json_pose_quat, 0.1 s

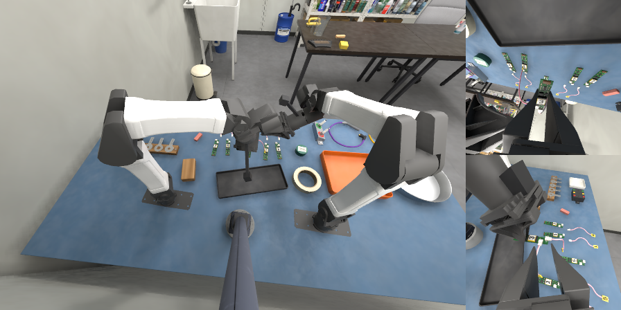R 312 -39 187, -14 79 -60, 92 33 22, 28. L 252 4 135, 56 -11 -82, 4 99 -10, 19. Camera -92 11 631, 53 8 -84, 15 -99 0
{"right": {"position": [0.312, -0.039, 0.187], "rotation": [0.300, -0.472, -0.758, -0.334], "gripper": 0.028}, "left": {"position": [0.252, 0.004, 0.135], "rotation": [0.292, 0.005, 0.955, -0.054], "gripper": 0.019}}

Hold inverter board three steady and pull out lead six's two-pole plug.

{"right": {"position": [0.312, -0.039, 0.184], "rotation": [0.301, -0.474, -0.759, -0.329]}, "left": {"position": [0.253, 0.015, 0.134], "rotation": [0.295, 0.108, 0.948, -0.056], "gripper": 0.009}}
